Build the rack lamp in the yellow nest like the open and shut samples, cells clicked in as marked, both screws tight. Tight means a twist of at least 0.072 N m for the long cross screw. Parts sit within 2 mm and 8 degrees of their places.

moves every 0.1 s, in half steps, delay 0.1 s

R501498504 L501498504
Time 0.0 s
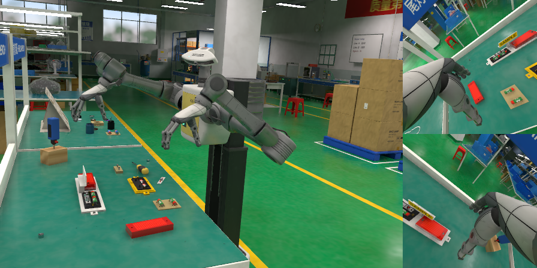C512 R385570627500600500410500456104t509490633i525612635m507613635r489613631e384530723 L486573552500600500590500544104t509510633i525388635m507387635r489387631e577577577

Ri499500500m500498500
Ri497500500m499479498r500489501
Ri494500500m498453484r499455493
Ri493500499m500443458r499437468
Rm501461455r500449443
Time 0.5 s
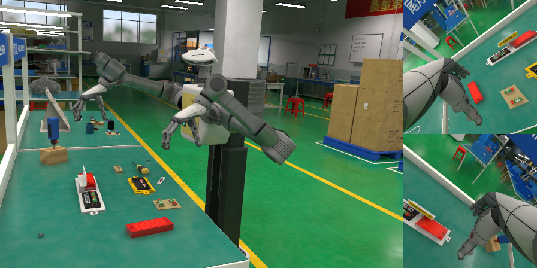C512 R385570627500600500410500456093t509490633i521612635m505586631r488593632e384529723 L486574552500600500590500544104t509510633i525388635m507387635r489387631e577577577

Rm502485469r500478451
Rm501496488r501496479
Rm500499493r501500494
Rm500500495r501501497
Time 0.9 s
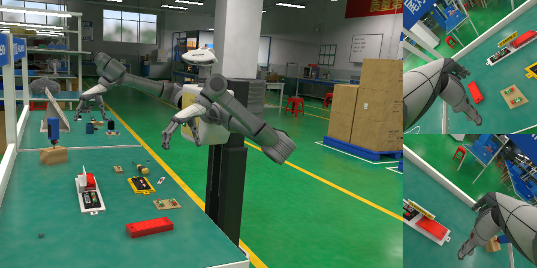C512 R385570627500600500410500456074t509490633i517612634m507547585r488543574e384529723 L486574552500600500590500544104t509510633i525388635m507387635r489387631e577577577

hold
Lm500501500
Li497500500m499516499r500509501
Li494500500m498543486r499540495
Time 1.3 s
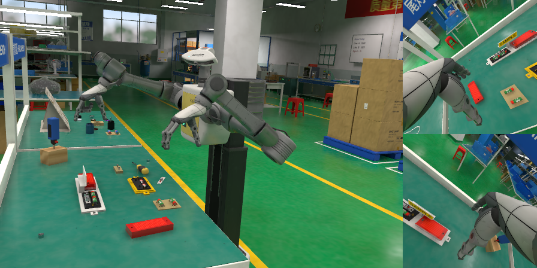C512 R385570627500600500410500456074t509490633i517612634m507547580r489544572e384529723 L486574552500600500590500544104t509510633i525388635m507388635r489387631e577577577

Li493500500m500557462r500565467
Li495500500m501543450r500554446
Lm502519463r502524453
Li499500500r501504477
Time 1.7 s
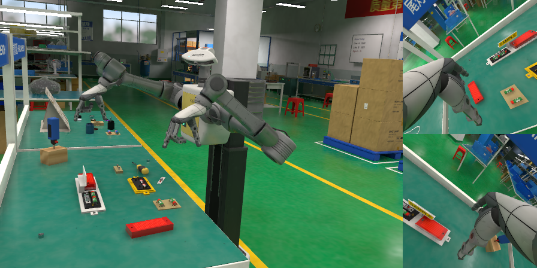C512 R385570627500600500410500456074t509490633i517612634m507547580r489544572e384529723 L486574552500600500590500544076t509510633i518388634m506448597r488453598e577577577

Lm500501495r501501493
Lr500500495
hold
B500503500
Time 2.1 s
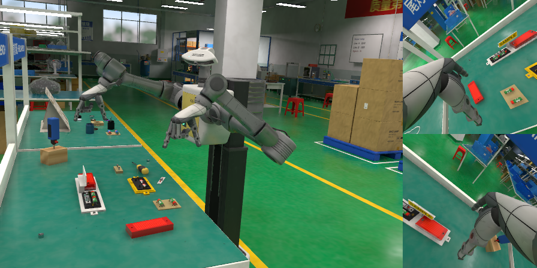C512 R385570627500600500410500456074t509490633i517612634m507547580r489544572e384529723 L486574552500600500590500544074t509510633i517388634m506453580r489457574e577577577

B500510500
B500521500
B499532500
B499543500
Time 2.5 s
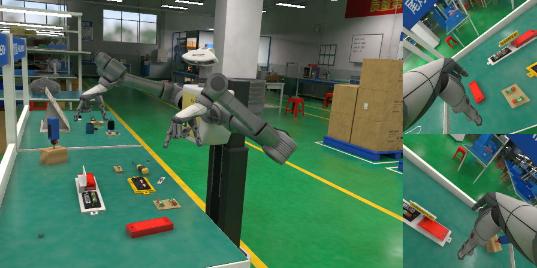C512 R386570625500600500410500456074t509490633i517612634m507547580r489544572e386529719 L488573549500600500590500544074t509510633i517388634m506453580r489457571e579578573

B499551500
B499557500
B499560500
B499561500
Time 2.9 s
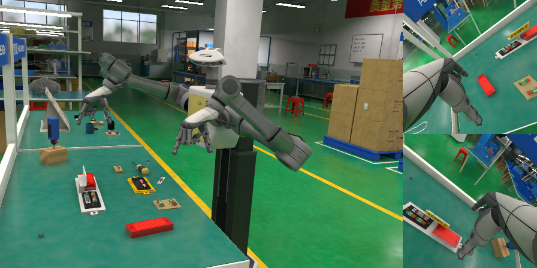C512 R396570606500600500410500456074t509490633i517612634m507547580r489544572e395529701 L497574530500600500590500544074t509510633i517388634m506453580r489457571e588578555

B499561500
B499557500
B499552500
B499544500
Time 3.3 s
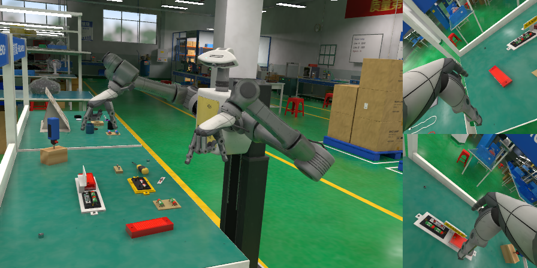C512 R407570583500600500410500456074t509490633i517612634m507547580r489544571e407529679 L509574508500600500590500544074t509510633i517388634m506453580r489457571e599577533

B499535500
B499525500
B500513500
hold
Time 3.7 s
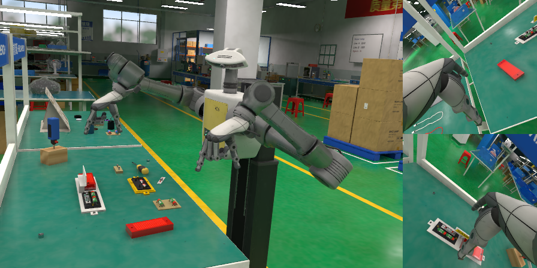C512 R414570570500600501410500456074t509490633i517612634m507547580r489544571e413530666 L516574494500600500590500544074t509510633i517388634m506453580r489457571e606577519

hold
hold
hold
hold
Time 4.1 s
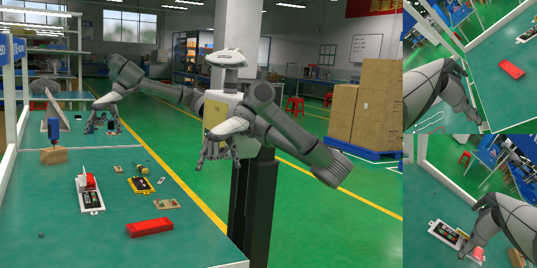C512 R414570570500600500410500456074t509490633i517612634m507547580r489544571e414530665 L516573494500600500590500544074t509510633i517388634m506453580r489457571e606577518

hold
hold
L499496504
hold
